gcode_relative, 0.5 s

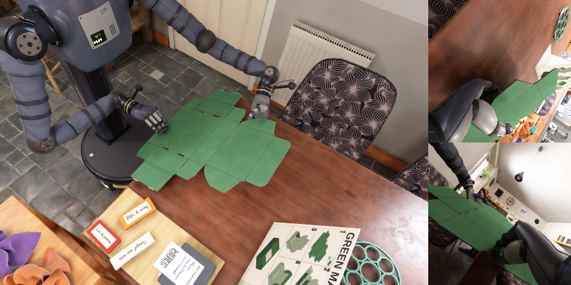R 369 -14 734, 76 9 -64, 64 7 77, 0, tips 12 50 121, 20 49 125, 2 50 124, -13 51 122, -28 53 109. L 675 137 833, 0 -100 9, -41 8 91, 71, tips 15 -4 125, 21 -90 125, 4 -90 125, -13 -90 122, -28 -92 108. Base. Camera 865 -444 1612, -28 47 -84, 81 59 6

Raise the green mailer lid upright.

T1 M100 (thumb) -0.5 -6.3 4.9
T1 M100 (index) 0.1 3.1 1.7
T1 M100 (middle) 0.3 1.4 1.5
T2 G91 G1 X0.5 Y-11.7 Z0.4 A0.0 B0.0 C-0.3 S71.5
